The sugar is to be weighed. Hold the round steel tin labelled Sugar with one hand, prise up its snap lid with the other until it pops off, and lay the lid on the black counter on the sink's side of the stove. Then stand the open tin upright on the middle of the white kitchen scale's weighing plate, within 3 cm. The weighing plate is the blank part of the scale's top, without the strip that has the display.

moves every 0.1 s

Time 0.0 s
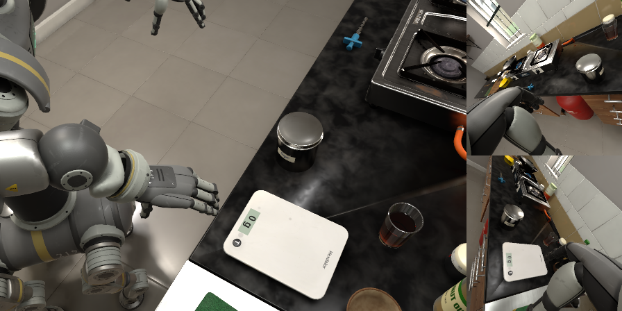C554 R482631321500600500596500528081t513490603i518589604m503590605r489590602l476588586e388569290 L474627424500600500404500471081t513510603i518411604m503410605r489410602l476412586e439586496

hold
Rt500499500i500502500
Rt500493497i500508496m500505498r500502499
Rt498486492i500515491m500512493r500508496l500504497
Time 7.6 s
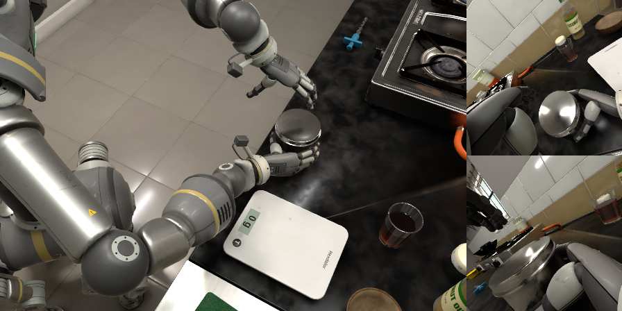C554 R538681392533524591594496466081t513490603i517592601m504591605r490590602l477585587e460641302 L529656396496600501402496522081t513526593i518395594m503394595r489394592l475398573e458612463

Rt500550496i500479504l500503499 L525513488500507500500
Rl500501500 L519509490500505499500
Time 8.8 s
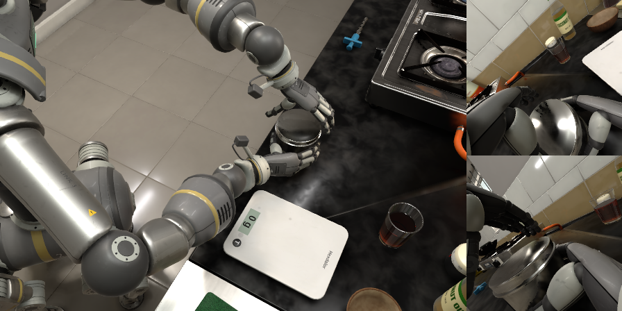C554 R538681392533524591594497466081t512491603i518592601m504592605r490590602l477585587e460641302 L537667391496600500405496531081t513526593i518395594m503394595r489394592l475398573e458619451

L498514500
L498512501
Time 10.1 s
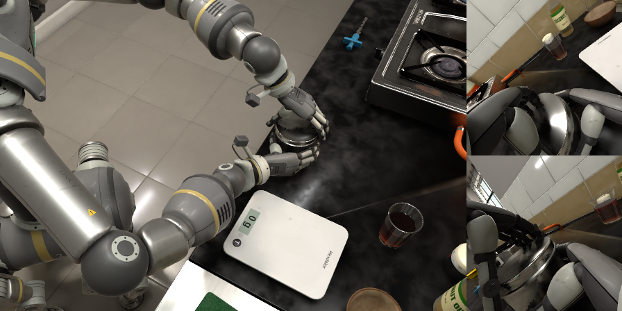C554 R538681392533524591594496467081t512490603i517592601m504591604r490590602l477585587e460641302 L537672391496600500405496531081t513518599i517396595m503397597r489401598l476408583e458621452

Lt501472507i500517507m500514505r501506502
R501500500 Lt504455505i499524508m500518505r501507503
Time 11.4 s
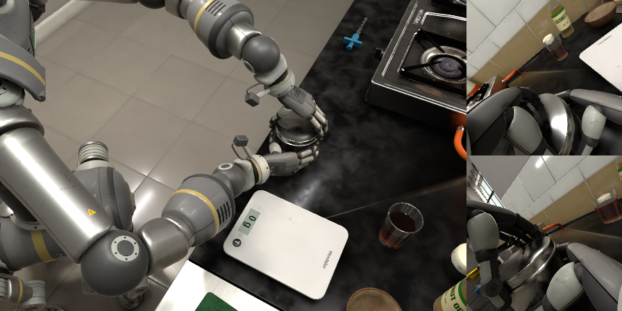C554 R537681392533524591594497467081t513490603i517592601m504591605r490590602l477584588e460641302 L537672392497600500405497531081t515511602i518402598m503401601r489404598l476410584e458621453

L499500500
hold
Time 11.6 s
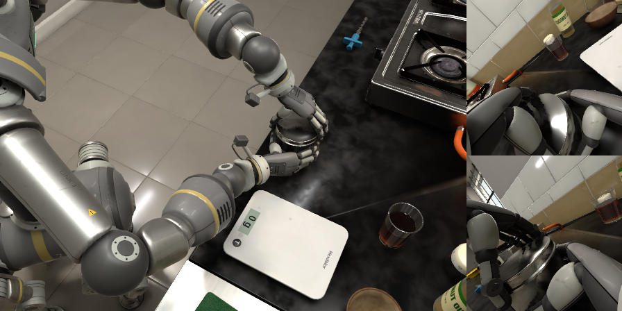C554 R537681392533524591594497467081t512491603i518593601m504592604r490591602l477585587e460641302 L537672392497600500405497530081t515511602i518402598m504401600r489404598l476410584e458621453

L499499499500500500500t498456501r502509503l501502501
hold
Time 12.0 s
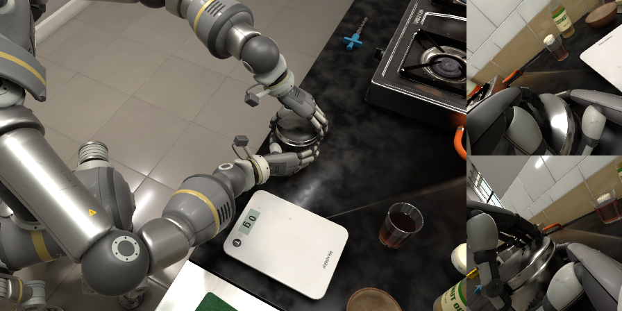C554 R538681392533524591594497467081t512490603i518592601m504591604r490590602l477585587e460641302 L537672392498600500405498530081t515512602i518402598m504401600r489404599l476411585e458621453

L499497500500500498500t497455501i499521506m500517503
Rt500550496i500482504r500488502l499498501 L499494499499500496500
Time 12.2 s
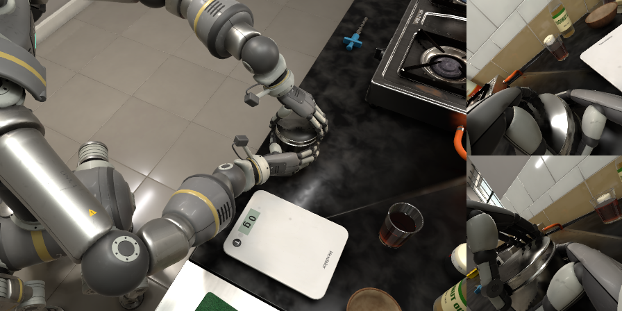C554 R538681392533524591594497467081t512490603i518592601m504592604r490591602l477585587e460641302 L537672392499600500405499530081t514512602i518402598m504401600r489404599l476411585e458621454

L499492500498500494500
Rt501550496r499487503l499497502 L499489500497500493500
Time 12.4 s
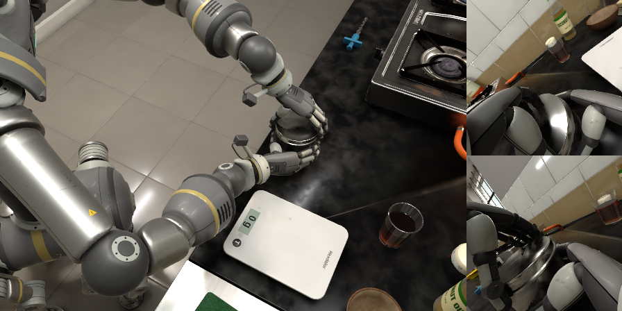C554 R538681392533524591594496467081t510491603i518593601m504592604r490591602l477585587e460641302 L537671392502600498405503530081t514512602i518402598m504401601r489404599l476411585e458621456

L499488500498500493500e499500513
Rl501496502 L500490500498500493500e499504511
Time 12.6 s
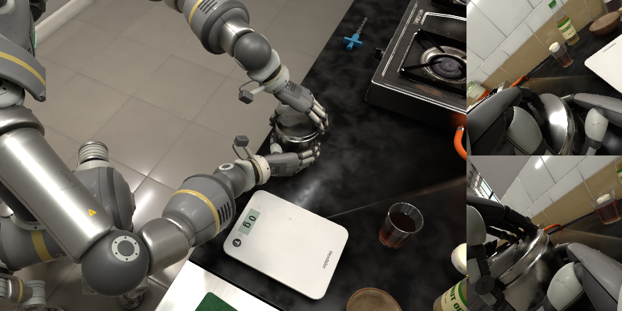C554 R538681392533524591594496466081t511491603i517593601m503592604r489591602l476585588e460641302 L537668392508600497405508530081t514512602i518402598m504401601r489404599l476411585e458621459

Rl501498501 L500490500498500495500t496455501i499520506r502510503e499502507
L501488500e500497504
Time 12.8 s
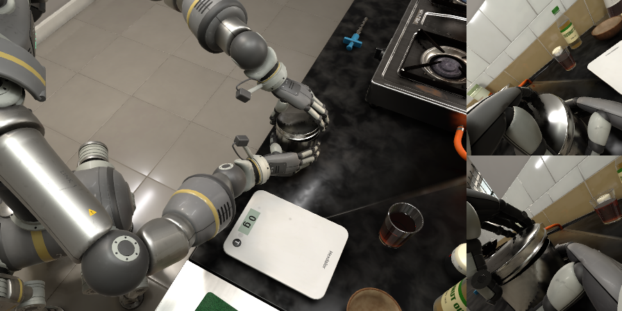C554 R538681392533524591594496467081t512490603i517592601m503592604r489590602l476584588e460641303 L537666392512599495406513530081t514512602i518402598m504401601r489404599l476411585e458621461

L501487500500500500500e501494499
L501486500501500502500
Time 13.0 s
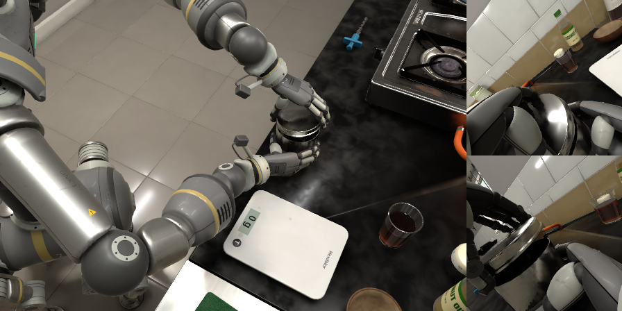C554 R538681392533524591594496467081t512491603i517593601m503592604r489591602l477585588e460641303 L537664391512599495406513530081t514512602i518402598m504401601r489404599l476411585e458620461

L501483500501500503500
L501484499501500504500t496455501m500516503l502503501
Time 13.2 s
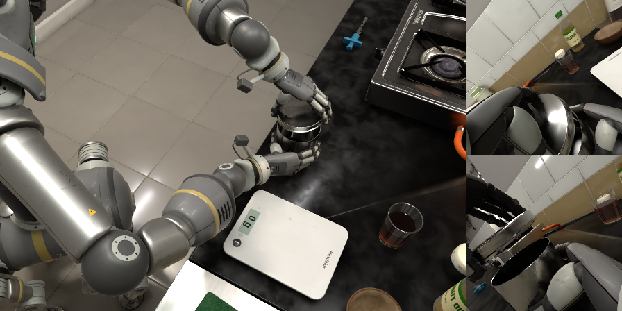C554 R538681392533524591594496466081t512491603i517593601m503592604r489591602l476585588e460641303 L537660392510599496405511530081t514512602i518402598m504401601r489404599l476411585e458618460

L501488499
L501494500
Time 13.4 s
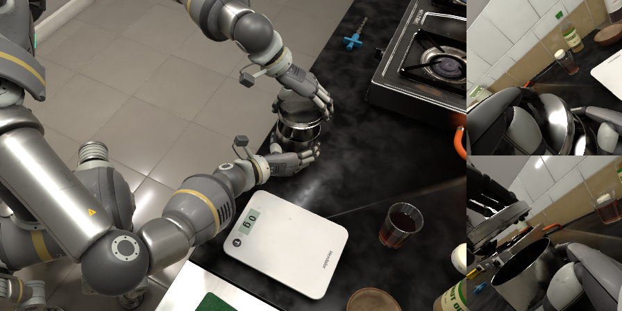C554 R538681392533524591594496466081t512491603i517593601m503592604r489591602l477585588e460641303 L537657391508600496405508530081t514512602i518402598m504401601r489404599l476411585e458617458

hold
hold
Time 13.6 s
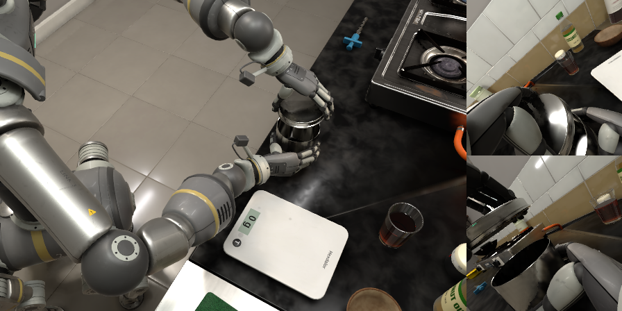C554 R538681392533524591594496467081t512491603i517593601m503592604r489591602l477585588e460641303 L537657391507600496405508530081t514512602i518402598m504401601r489404599l476411585e458616458

L500500500
R500497496
R499490490500501500500 Li499519505m500515502r502511503
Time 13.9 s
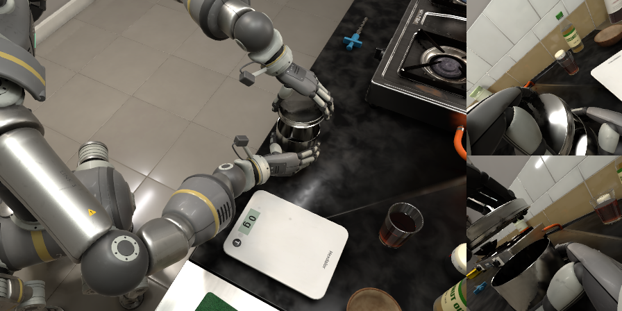C554 R538681391533524591594497467081t512491603i517593601m503592604r489591602l476585588e460640302 L537657391507600496405508530081t514512602i518402598m504401601r489404599l476411585e458616458

R498484479
R497482468500502499500
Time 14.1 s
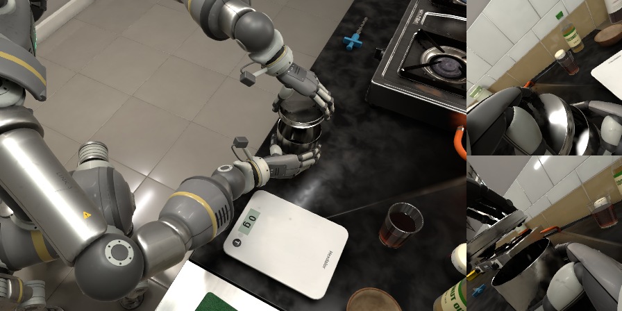C554 R537678387534524591594497466081t511492603i517592601m503592604r489590603l477584588e458638299 L538657391507600496405508530081t514512602i518403598m504401600r489404599l476411585e458616458

R496485459500502500500i501483504r501487502l500502499 L500497502502500501500
R496488454500502500500e477481477 L503494505506500502500
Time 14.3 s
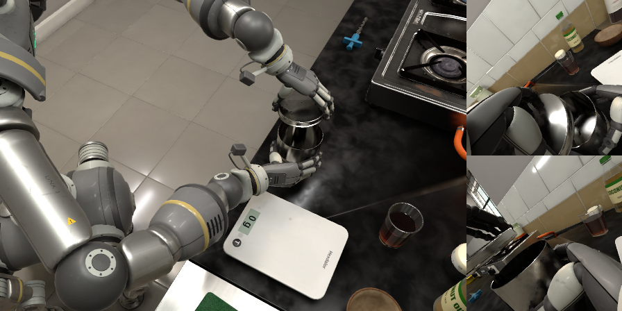C554 R537675379536524590593496464081t509492603i517592601m503592604r488590602l477584588e453635294 L537656392507600498405507530081t514512602i518403598m504401600r489404599l476411585e458616458

R495492452500502500500t504549496l499501499 L506494507510500503500
R495496451500502499500 L508500510513499503500t495454500l501504502
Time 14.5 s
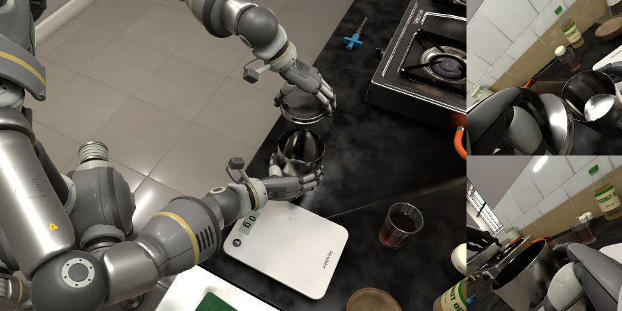C554 R536673368537524590593496462081t509492603i517592601m503592604r489590602l476585587e448631289 L539655394505600504405503531081t514512602i518403598m504401600r489404599l476411585e458614455

R495499451500502500500 L507516509512499503500
R496500452501503500500i500483504r501486503l500503498 L504535505
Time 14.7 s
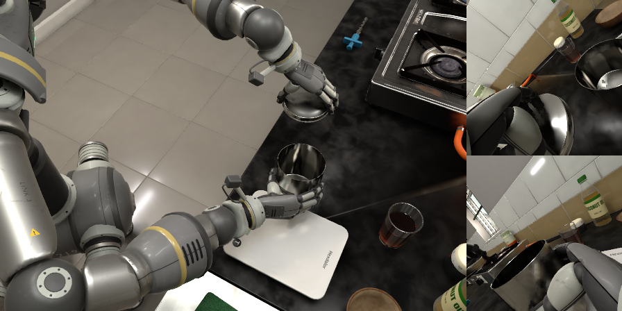C554 R535673358539524589592496461081t510492603i517592601m503592604r489590602l476585587e443628286 L540657396502599514405498530081t513512602i518403598m504401600r489404599l476411585e458614450

R496500456 L500547502
R496499460500502500500 L499550501e499524499
